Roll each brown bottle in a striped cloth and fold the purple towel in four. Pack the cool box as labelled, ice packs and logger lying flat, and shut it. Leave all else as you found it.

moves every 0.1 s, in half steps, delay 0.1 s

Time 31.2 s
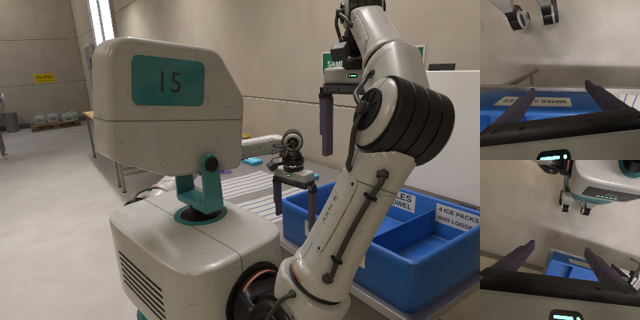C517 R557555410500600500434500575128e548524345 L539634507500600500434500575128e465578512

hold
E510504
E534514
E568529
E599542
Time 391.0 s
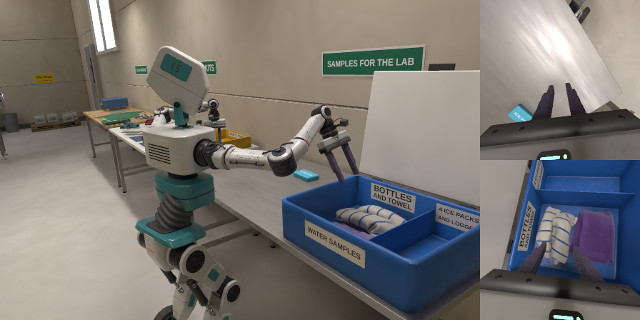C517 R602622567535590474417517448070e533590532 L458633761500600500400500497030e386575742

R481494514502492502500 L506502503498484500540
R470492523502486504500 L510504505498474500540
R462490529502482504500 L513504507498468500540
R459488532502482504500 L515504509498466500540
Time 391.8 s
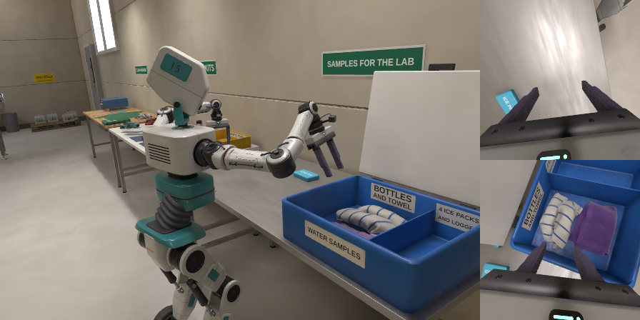C517 R589619577536592484428516432070e532591530 L462634763501600497409500459112e391576742

R459488532503482506500 L515504507500466498500
R459488532503482506500 L515504507498464498500
R459490534503482506500e500492504 L515504509498466498500
R459490534503480506500e500490504 L513504509498466498500
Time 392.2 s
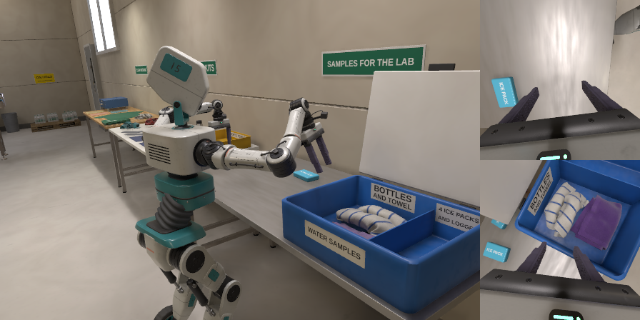C517 R580616585535593491438515423070e532590530 L465635765503600497423500436112e393576742

R459490532503480506500e500490504 L513506509500466498500
R458494530501480506500e500490504 L515506509500464498500
R460496528501480506500e498488504 L515504509500464498500
R462500527500480504500e498490502 L515504509500466498500
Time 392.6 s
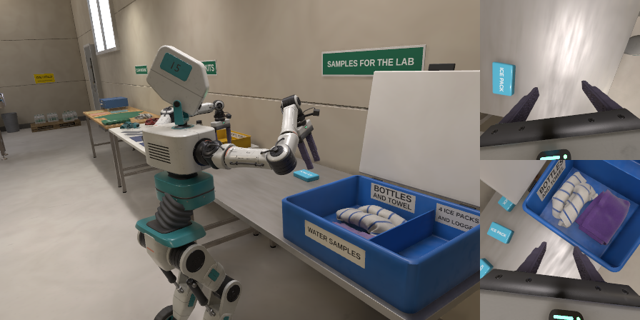C517 R571614592532595497450514414070e533588531 L468636767505600497443500418112e396576742

R462504525498480504500e500492502 L515504509500466498500
R462508521498480504500 L515504509498466498500
R462512521498480504500 L515504511500466498500
R462512519496480504500 L515504511500466498500
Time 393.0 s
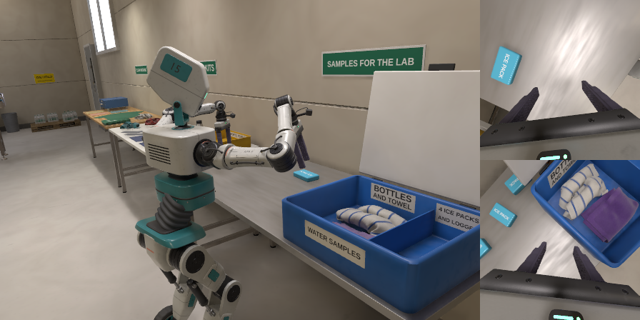C517 R563615597530596501464512408070e533586531 L472637769507600497466500406112e398577741

R462512519496478504500 L515504511500464496500
R464514521496478504500 L515504509500464496500e504494498
R464514519496480504500 L513504509500466498500
R464514519496480504500 L515502509502466498500
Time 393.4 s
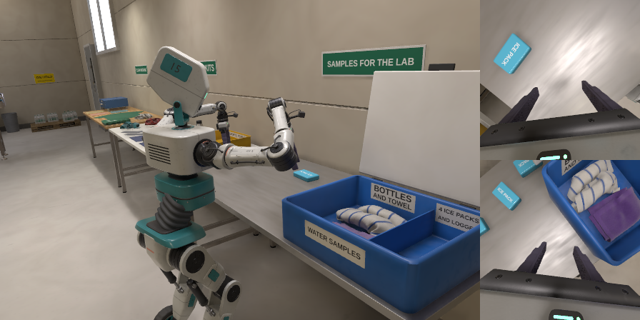C517 R554618602527596502479508403070e533585532 L475638771509600499493500400112e400576741

R464512519496478504500 L515506509502466498500
R462512519496478502500 L515504511500466498500
R464514519496480502500 L513504511500464498500
R464514519496480504500 L513504511502464498500
